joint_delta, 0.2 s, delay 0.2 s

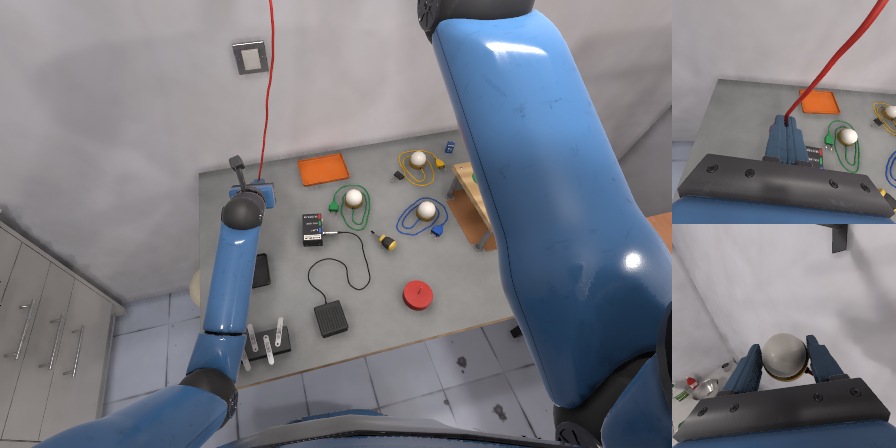R joints -6 104 52 43 -78 164, 735 -1 1855, 67 74 -10, 74 -67 0, 61. L joints -13 14 96 -10 -54 -168, 693 107 1095, 84 -5 -54, -5 -100 1, 4. Torso joints 818. Base. Head -8 55. Camera 103 -8 1733, 57 -8 -82, -14 -99 0

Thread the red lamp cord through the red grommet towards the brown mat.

R507497510507497502490 L494501501492497505496 B493442481 E500500
